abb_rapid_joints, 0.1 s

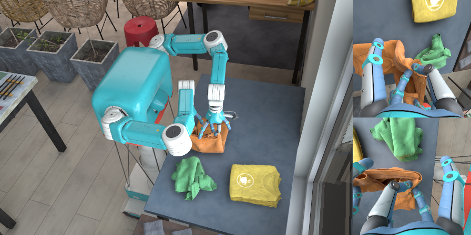R joints 99 35 -73 122 105 -98 -28, 295 -90 192, 0 -22 -98, -71 69 -15, 0, tips 0 -7 122, 75 0 121, 0 6 124, -75 0 122. L joints 108 21 -85 82 -70 68 34, 423 -87 191, -1 -23 -97, 70 -70 16, 1, tips 0 7 123, 76 0 122, 0 -7 123, -75 0 122. Torso joints 413. Base. Camera 700 -1000 1369, -30 60 -74, 94 32 -12
T_ROB_R: MoveAbsJ [98.8,35.4,-72.9,122.1,104.7,-98.0,-28.2], vmax, fine, tool0;
T_ROB_R: g_MoveTo 0.0;
T_ROB_R: Set_thumb [0.0,-7.4,122.2];
T_ROB_R: Set_index [75.5,0.0,121.5];
T_ROB_R: Set_middle [0.0,5.6,124.1];
T_ROB_R: Set_ring [-75.4,0.0,121.8];
T_ROB_L: MoveAbsJ [107.7,21.1,-85.0,82.1,-69.6,68.2,34.1], vmax, fine, tool0;
T_ROB_L: g_MoveTo 0.8;
T_ROB_L: Set_thumb [0.0,6.9,123.0];
T_ROB_L: Set_index [75.6,0.0,122.1];
T_ROB_L: Set_middle [0.0,-7.2,123.2];
T_ROB_L: Set_ring [-75.5,0.0,121.9];
Set_torso [413.1];
Set_base [0.0,0.0,0.0];

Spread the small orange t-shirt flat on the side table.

T_ROB_R: MoveAbsJ [99.1,34.7,-73.0,121.6,104.8,-98.2,-28.0], vmax, fine, tool0;
T_ROB_R: g_MoveTo 0.2;
T_ROB_R: Set_thumb [0.0,21.6,97.2];
T_ROB_R: Set_index [75.9,0.0,121.3];
T_ROB_R: Set_middle [0.0,-35.4,79.0];
T_ROB_R: Set_ring [-75.9,0.0,121.5];
T_ROB_L: MoveAbsJ [107.5,21.7,-85.0,82.8,-69.7,68.0,34.1], vmax, fine, tool0;
T_ROB_L: g_MoveTo 0.0;
T_ROB_L: Set_thumb [0.0,-23.5,96.4];
T_ROB_L: Set_index [76.1,0.0,121.9];
T_ROB_L: Set_middle [0.0,32.5,80.7];
T_ROB_L: Set_ring [-75.4,0.0,122.0];
